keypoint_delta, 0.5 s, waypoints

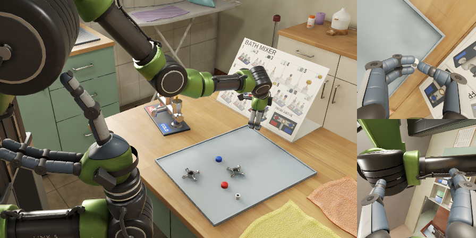R -191 262 421, -72 -69 -5, -69 72 -6, 126, tips 0 -75 146, 12 74 147, -12 74 147. L 298 755 1158, 0 100 0, 45 0 89, 4, tips 0 10 129, 12 -11 131, -12 -11 131. Base. Camera 1666, 0 53 85, 100 0 0

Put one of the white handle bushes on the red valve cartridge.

R499500500i500500500m500500500 L411440562494500493502500499t500497498i500503499m500504497 B500500500
